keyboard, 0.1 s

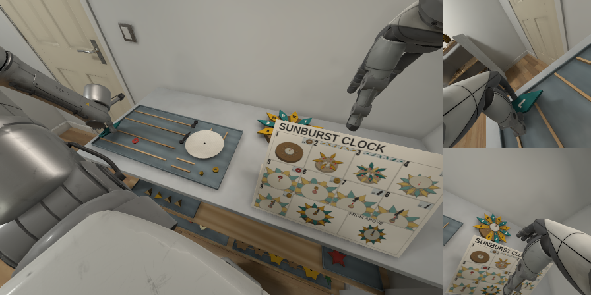R 229 157 244, 0 100 0, 57 0 82, 104, tips 9 -10 133, 25 112 135, 7 113 135, -11 113 131. L -520 510 558, 0 100 0, 92 0 -39, 17, tips 16 -27 122, 17 -73 123, 7 -47 76, -11 -43 67. Base. Head 35 48. Camera 1398, 0 75 66, 100 0 0

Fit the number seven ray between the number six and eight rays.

L> d21 r11 w7 e4 x15 ring 0 0 -1
